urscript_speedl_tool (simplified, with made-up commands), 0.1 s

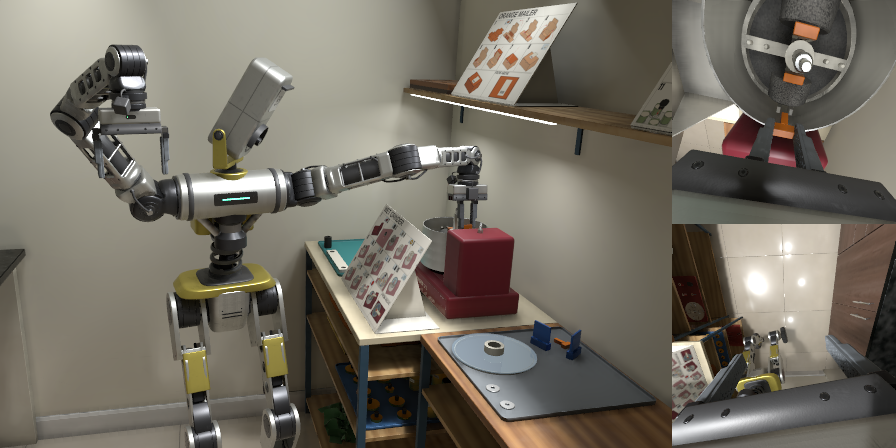R -399 232 1184, 0 100 0, -92 0 -40, 110. L 415 500 1791, 2 99 -16, 98 1 19, 27. Base. Camera 749, 1 27 96, 100 -2 0

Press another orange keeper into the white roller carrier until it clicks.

right: speedl(in_tool([0.000, 0.000, 0.000, 0.00, 0.00, 0.00]), a=5)
right: rq_move(0)
left: speedl(in_tool([0.006, 0.001, 0.049, 0.00, 0.00, 0.00]), a=5)
left: rq_move(214)
set_base([0.000, 0.000, 0.00])
